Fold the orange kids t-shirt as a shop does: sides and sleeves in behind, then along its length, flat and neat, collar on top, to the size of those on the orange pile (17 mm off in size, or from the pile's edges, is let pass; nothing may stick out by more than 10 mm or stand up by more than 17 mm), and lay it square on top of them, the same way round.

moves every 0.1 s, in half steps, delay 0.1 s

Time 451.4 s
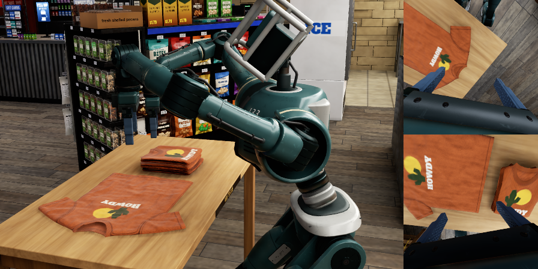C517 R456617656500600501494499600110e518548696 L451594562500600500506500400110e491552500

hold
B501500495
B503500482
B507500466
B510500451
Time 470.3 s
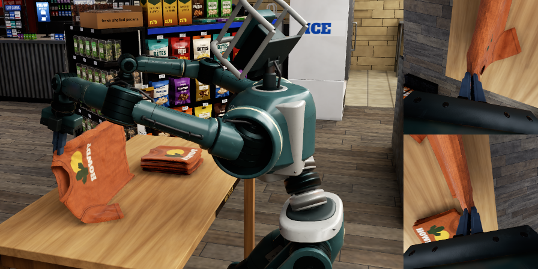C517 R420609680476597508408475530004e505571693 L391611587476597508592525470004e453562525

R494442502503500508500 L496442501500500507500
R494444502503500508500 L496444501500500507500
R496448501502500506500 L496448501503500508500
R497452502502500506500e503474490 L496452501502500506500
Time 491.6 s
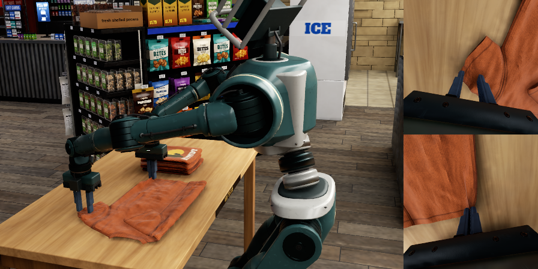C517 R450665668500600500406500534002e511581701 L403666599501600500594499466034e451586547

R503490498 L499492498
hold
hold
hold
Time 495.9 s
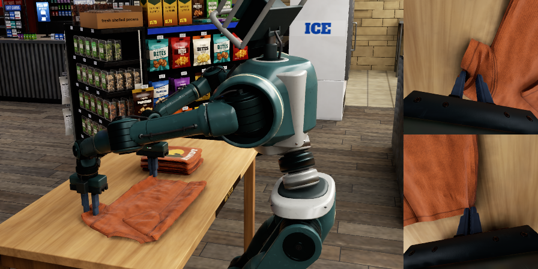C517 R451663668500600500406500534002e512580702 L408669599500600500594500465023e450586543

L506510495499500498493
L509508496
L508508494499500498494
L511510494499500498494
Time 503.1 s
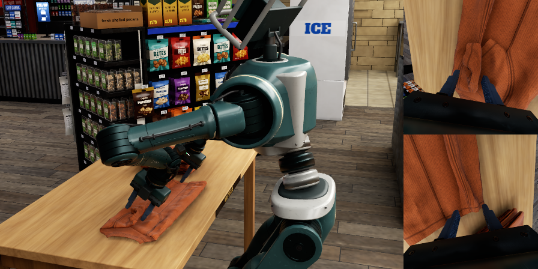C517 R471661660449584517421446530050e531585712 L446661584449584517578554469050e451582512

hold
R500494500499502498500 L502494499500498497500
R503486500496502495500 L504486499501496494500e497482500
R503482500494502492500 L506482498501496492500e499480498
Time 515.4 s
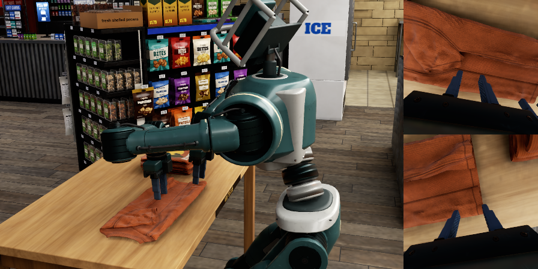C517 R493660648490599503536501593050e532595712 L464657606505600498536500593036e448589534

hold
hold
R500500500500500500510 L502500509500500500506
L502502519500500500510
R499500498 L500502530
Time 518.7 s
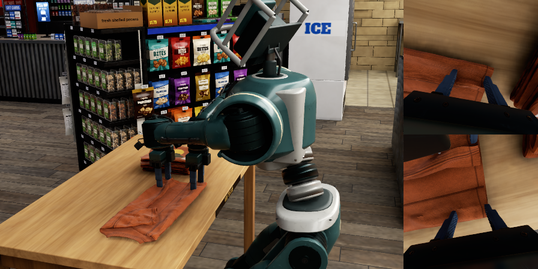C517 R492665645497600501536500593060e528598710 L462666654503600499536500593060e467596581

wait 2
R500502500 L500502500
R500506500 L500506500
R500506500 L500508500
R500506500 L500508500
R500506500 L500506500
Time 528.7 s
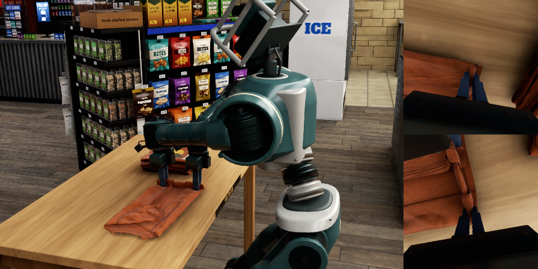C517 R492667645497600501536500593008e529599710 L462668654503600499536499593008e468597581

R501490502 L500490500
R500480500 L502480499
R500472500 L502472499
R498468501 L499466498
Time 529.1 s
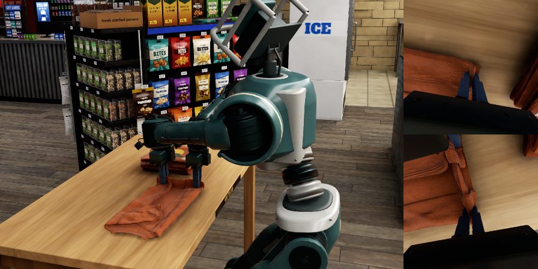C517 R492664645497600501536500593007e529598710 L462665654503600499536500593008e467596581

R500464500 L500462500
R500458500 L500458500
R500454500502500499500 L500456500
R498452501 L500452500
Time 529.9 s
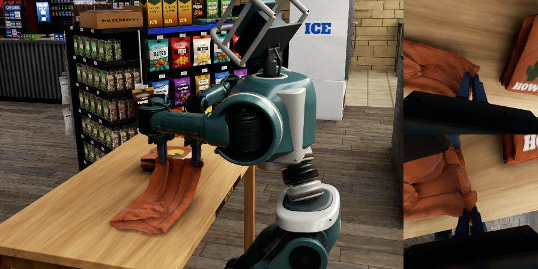C517 R492644645497600501536500593007e528590711 L462644654503600498536500593008e464585580

R498448501e496466501 L500450500
R500452500e496468498 L502452499
R499454498 L500454500
R499458498 L500456500
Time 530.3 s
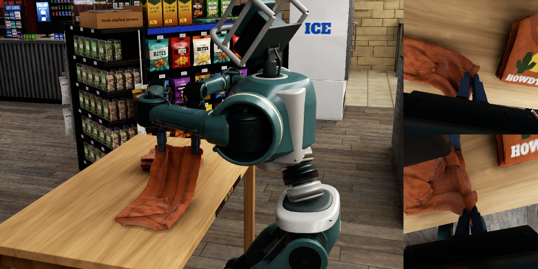C517 R492632645497600501536500593007e527584711 L462633654503600499536500593008e464579579

R500464500 L500464500
R498466501 L500466500
R500472500 L500470500
R500476500 L500476500
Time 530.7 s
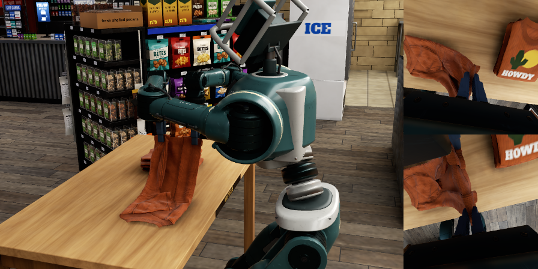C517 R492624645497600501536500593007e526580711 L462625654503600499536500593008e464574579

R500484500 L500484500
R500490500 L500490500
L500494500
hold
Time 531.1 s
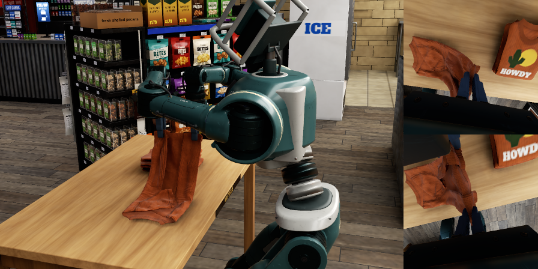C517 R492621645497600501536500593007e526578711 L462622654503600499536500593008e465572580

R500500500
hold
L500502500
R499504498501500502500 L499506498
R498510497 L499510496
R498514494 L498512494
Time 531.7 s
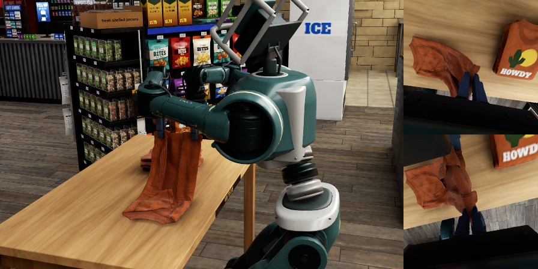C517 R491621645497600501536500593007e526578711 L462622653503600499536500593008e464572579

R498514491 L497514492
R497516490503500500500 L496516491
R497516490 L496516488502500499500
R496516488 L495516486
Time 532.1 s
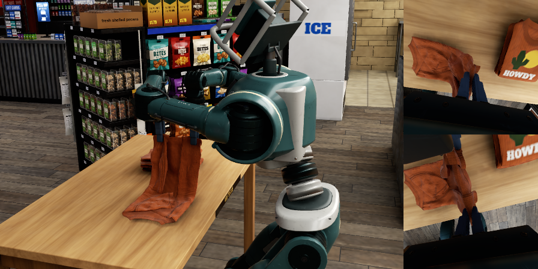C517 R491625643497600502536499593007e523579710 L461626652503600499536500593008e463574578

R495518486502500499500 L494518485502498499500
R494518485 L494518482502498499500
R493516480504500499500 L492516479504500499500
R492514476506500498500 L490514477506500498500
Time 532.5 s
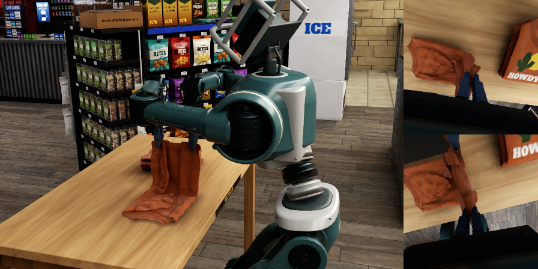C517 R489628640497600504536498593007e519581707 L460629648504600501535498594008e460576573

R491512474506500498500 L491512474506498498500
R490514473506498498500 L490512473506498498500
R488514471506498498500 L490514473506500498500
R489514468506500498500 L489514468508500497500
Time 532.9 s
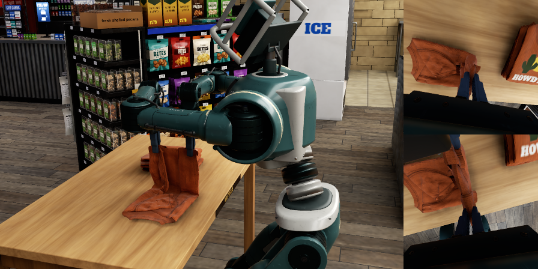C517 R487631634499600509535492593007e511582701 L458632642505600506534493594008e455578565

R489512468507500500500 L488512467508500497500
R489512468507500500500 L488512467506498498500
R489514468508500497500 L489514468506498498500
R489516468508500497500 L488514467508500497500
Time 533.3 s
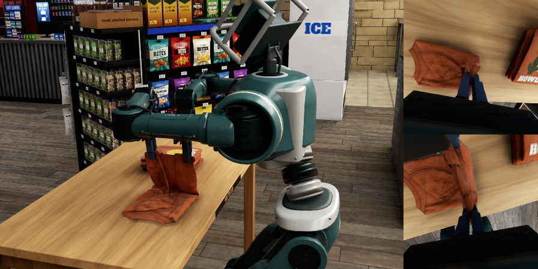C517 R485634627500599514535487593007e502583693 L455635635507599511534487593008e451581555

R487516470506500498500e470500460 L488516467508500497500
R488518471506500498500e471488459 L488518471508500497500
R488520471508500497500e470476457 L490520473508498497500
R490522473509500498500 L488522471508498497500
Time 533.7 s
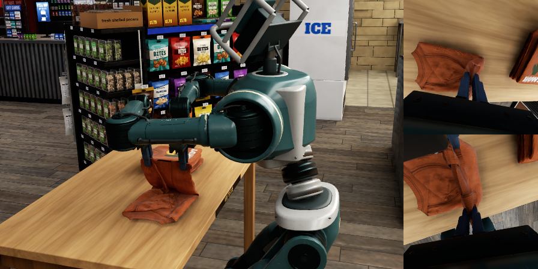C517 R482638620503598519535481592007e495583684 L453639628509598517533481592008e449584545

R491522474509500498500 L488522471508500497500
R491524474506498498500 L491524474506500498500
R492526476506498498500 L492526476506498498500
R492526479506500498500 L490526477508498497500
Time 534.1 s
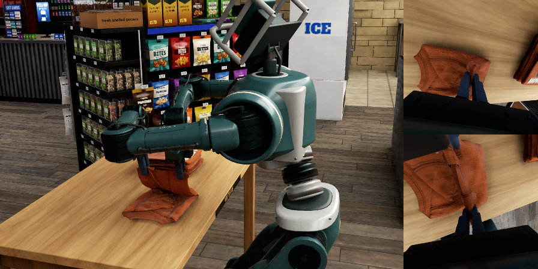C517 R480644614504597525534475591007e489582675 L450644622511597522532476592008e448589536

R492526479506500498500 L490526477508500497500
R493526480506500498500 L491526482506500498500
R494524482506500498500 L494524482504500499500
R494524485506500498500 L494522482504500499500
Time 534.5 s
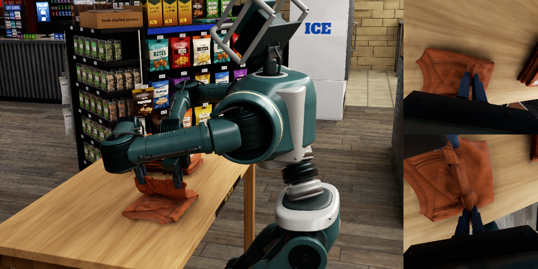C517 R478649609506595530533470589007e486586667 L448650617513595527531470590008e448593529

R494524485504500499500 L494524485506500498500
R495522486503500500500 L493522488506498498500
R496520488503500500500 L496520488
R496518488502500499500 L494520489
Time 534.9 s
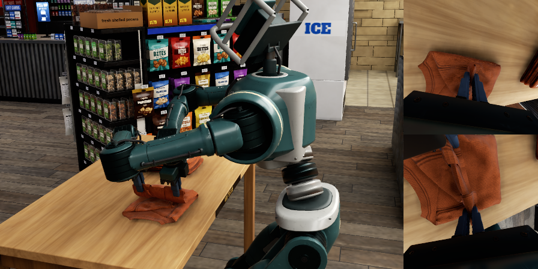C517 R477655606507594533533467588007e485589661 L447655614513594531530467589008e449596523

R496518491 L496518491502500499500
R497516492 L497516492
R500514493 L498514494
R498512494 L498512494
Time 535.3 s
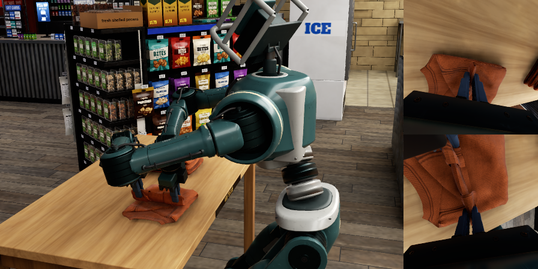C517 R476658604507594534533466588007e484591658 L446659612514594531530466589008e450598521

R498510497 L498510494
R499506498
hold
hold
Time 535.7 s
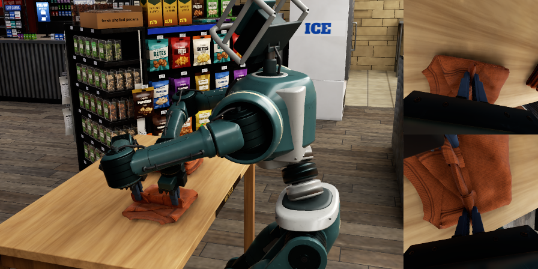C517 R476660603507594533533466588007e484592657 L446661611514594531530466589008e450599520

hold
hold
hold
R500500500502500499500
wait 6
R500498500497500502513 L500500500497500502512
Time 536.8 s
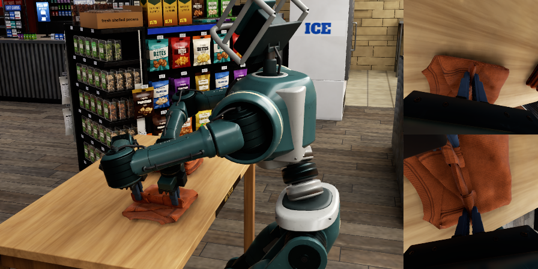C517 R476660604508594534533465588007e484592657 L446661611514594531530466589008e450599520

R500498497491498504525 L499500498491500504524
R499500498486498505500 L499500498486502505500
R500500500485500504527 L500500500485502504522
R500498500482500503500e508496531 L502498499484500505500
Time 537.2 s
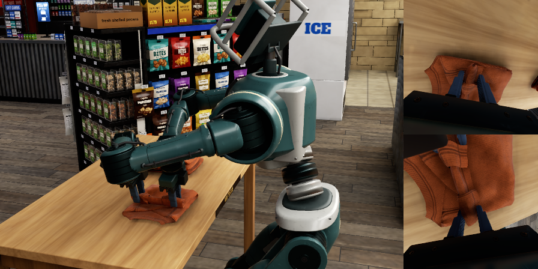C517 R475660603504596527533473590031e485592660 L446661611511596524532474591035e450598523

R500496497481500504520 L500498497482500506515
R500496497482500506500 L499498498480500507500
R500498497482498506512 L499498498480502507513
R499498498482498506500 L499498498482502506500
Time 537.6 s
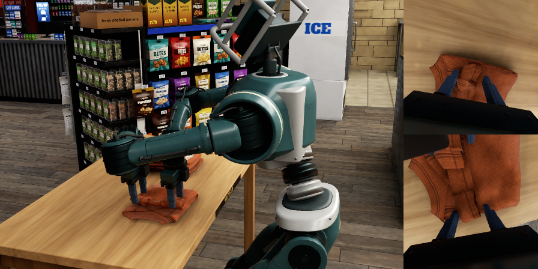C517 R475659603500599513534487593060e487592667 L446660610507599510533488594059e449595530

R500496500481500504509 L499498498482500506510
R500496500481500504500 L499498498482500506500
R500498497484498505500 L499496498484500505500
R500498497488498504500 L502498499488500504500
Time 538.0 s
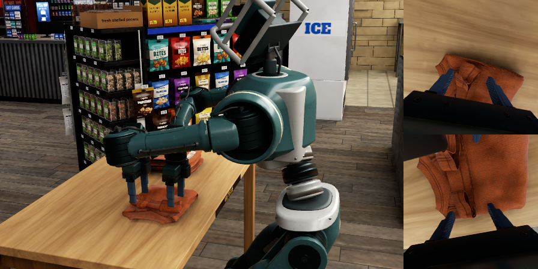C517 R475659603496600499533502594073e491594675 L446660610502600497533503594073e448592537

R499498498490500503500 L500500500491500504500
L500500500494500502500
R500500500498500501503
hold
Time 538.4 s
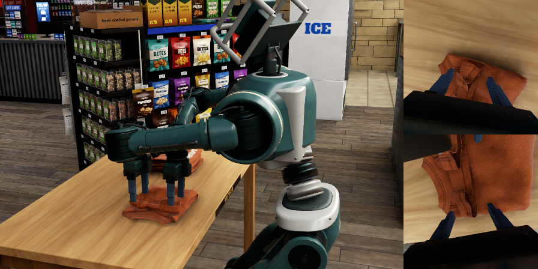C517 R475658602494600493533508594073e493595679 L446660610500600490533509594073e449591541

hold
hold
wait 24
R500504500 L500502500
R500508500497502500500 L500506500499502498500
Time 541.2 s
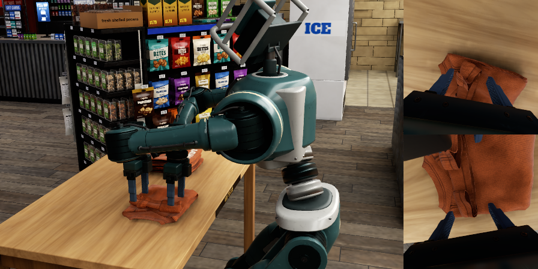C517 R475658602494600493532508594076e493595679 L446660610500600491533509594073e449591541

R500510500 L502510499
R497510500 L502512499498500501500
R499510498498500501500 L500512497
R500510497 L500510497
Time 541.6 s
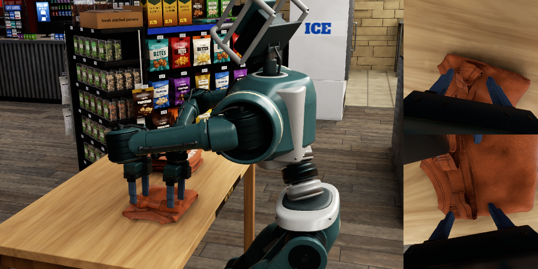C517 R475661602494599492533510594076e494596679 L446662610500599490534510594073e449592542

R498510494 L497510492
R494510489 L496510488
R495508486 L495506486
R496504485 L495502484
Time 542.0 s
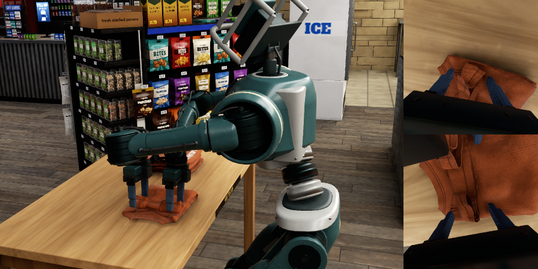C517 R474663600494599491533510594076e494598678 L445664608500599490534510594073e449593541

R495500484 L495500484
R494500482 L494500485
R495500484 L492500483
R495500484 L495500484
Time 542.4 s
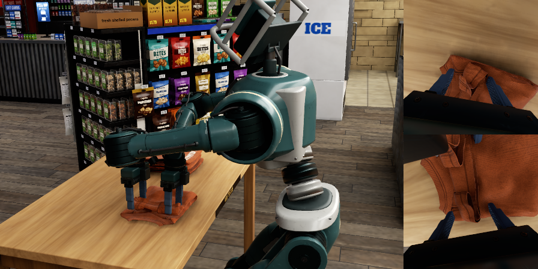C517 R473663597494599491533510594076e492599675 L444664604500599490534510594073e449593537

R494500482 L495500484
R494500485e492494486 L495500484
R494500485 L494500485
R494500485 L494500485
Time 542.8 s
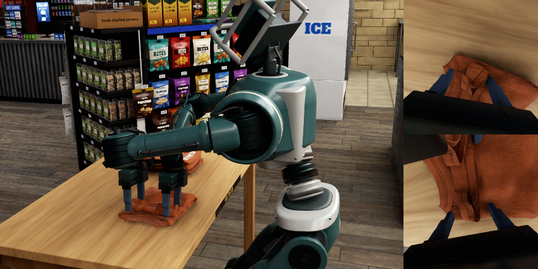C517 R472663593494599491533510594076e490599671 L443664601500599490534510594073e448592534

R495500484 L494500485
R495500486 L495500486
R496500488 L496500488
R497500490 L497500490
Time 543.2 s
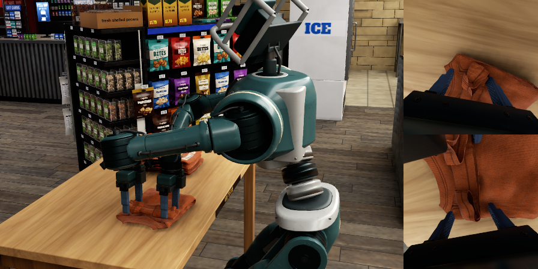C517 R471663590494599491533510594076e489599668 L442664598500599490534510594073e448592531

R496500491 L497500490
R497500492 L497500492
R499500496
hold
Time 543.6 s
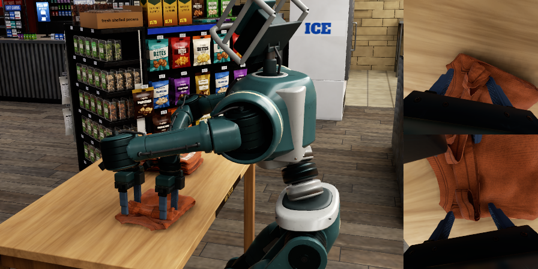C517 R470663588494599491533510594076e488599666 L441664596500599490534510594073e448592529

hold
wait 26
R499506498504500499500
R499510498510500497500
R500512500514500495500
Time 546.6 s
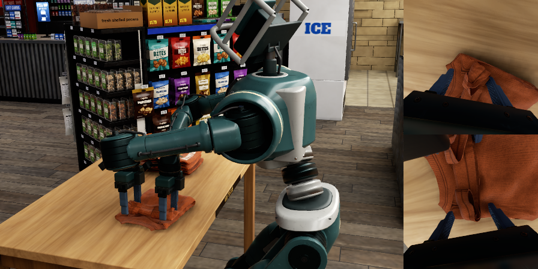C517 R470664588494600494533508594076e488599665 L441664596500599490534510594073e448592529

R500512500515500494500
R500512500515500496500
R500510500510500497497
R498504501504500499508
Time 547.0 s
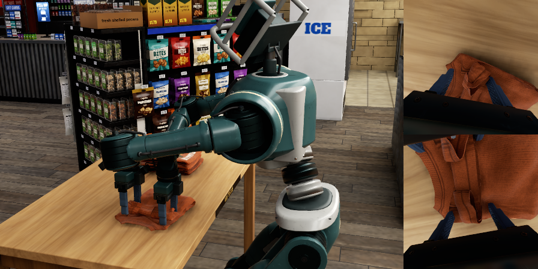C517 R470666588498600505533496594076e486599658 L441664596500599490534510594073e448592529

hold
R500504500
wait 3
R500504500
hold
hold
L499502496499502498500
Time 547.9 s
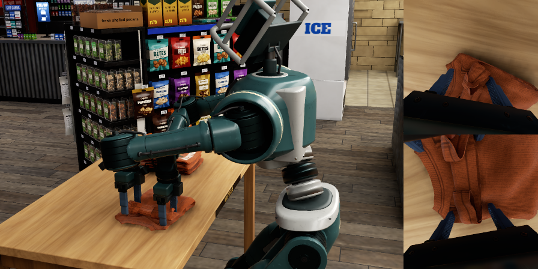C517 R470666588498600506533495594075e486599657 L441664596500599490534510594073e448592529

L496502491499504498500
R498506501 L494500489500504500500
L494500489500504500500
R500504500 L493500488500506500500
